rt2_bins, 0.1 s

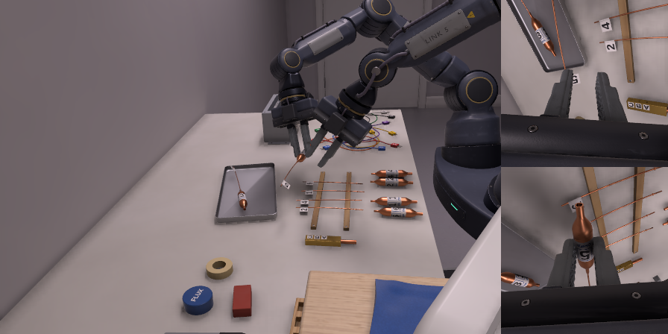R 534 0 92, -12 47 -87, -90 32 29, 18. L 510 143 136, 54 -11 -83, -72 45 -53, 24. Camera 576 1041 517, 8 -91 -40, -99 -5 -9

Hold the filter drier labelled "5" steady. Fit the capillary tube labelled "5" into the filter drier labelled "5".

0 137 122 126 127 121 139 255 128 130 129 128 128 128 200
